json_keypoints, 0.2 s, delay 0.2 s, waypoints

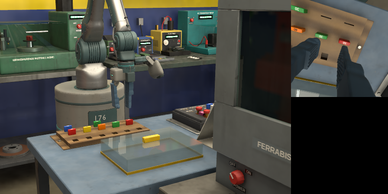R 458 -25 100, 0 1 -100, 1 100 1, 36. Base. Camera 1811 -702 499, -85 48 -24, 49 87 0
{"arm": {"points": [458.9, -25.5, 220.5, 458.1, -52.5, 100.2, 458.8, 3.4, 100.7]}, "base": [0.0, 0.0, 0.000]}

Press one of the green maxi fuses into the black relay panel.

{"arm": {"points": [454.3, -56.5, 180.5, 453.7, -84.5, 60.5, 454.6, -28.7, 60.5]}, "base": [-1.0, 0.0, 0.000]}
